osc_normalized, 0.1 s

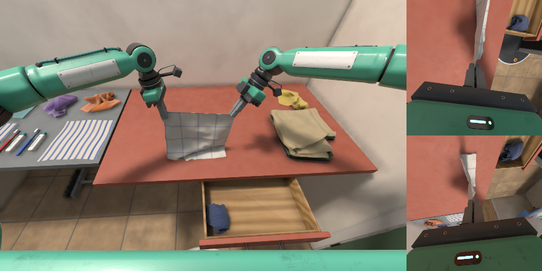R 606 -115 1041, -21 52 -83, -96 -25 9, 2. L 599 142 1037, -8 -18 -98, -100 -1 9, 2. Base. Head 0 48. Camera 135 0 1444, 67 0 -75, 0 -100 0

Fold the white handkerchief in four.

[0.068, 0.005, -0.044, 0.004, 0.020, 0.000, 0.93, 0.071, 0.003, -0.044, 0.000, 0.020, -0.001, 0.99, 0.000, 0.000, 0.000, 0.000, 0.000]
